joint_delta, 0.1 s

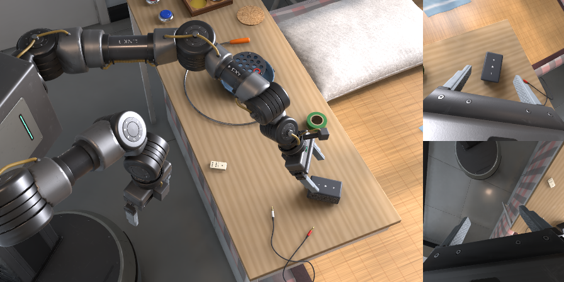R joints 127 -8 -110 85 -66 44 -166, 461 50 285, -10 0 -99, 15 99 -1, 108. L joints 90 32 -102 58 -51 -13 -56, 780 375 109, 56 9 -82, 15 -99 0, 93. Torso joints 706. Camera 835 -395 1381, -23 49 -84, 92 40 -2

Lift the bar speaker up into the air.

R475475475429509558542497 L464484491463545502483495
